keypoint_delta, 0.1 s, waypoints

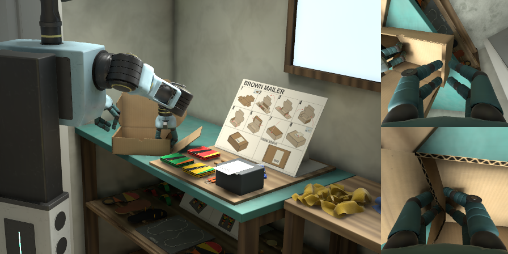R -87 694 2067, 1 100 1, -100 1 -2, 0, tips 19 -9 131, 19 4 129, -19 4 129, -19 -10 131. L -303 607 2058, 33 92 19, -94 33 5, 9, tips 19 14 129, 19 -11 128, -19 -12 128, -19 13 129. Base. Camera 1561, 0 28 96, 100 -2 0

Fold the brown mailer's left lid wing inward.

R499515500495499497495499497t500523487i500472480m500473481r500534478 L475503521552484486535481486t500499500i500502500m500502500r500497499 B500500500
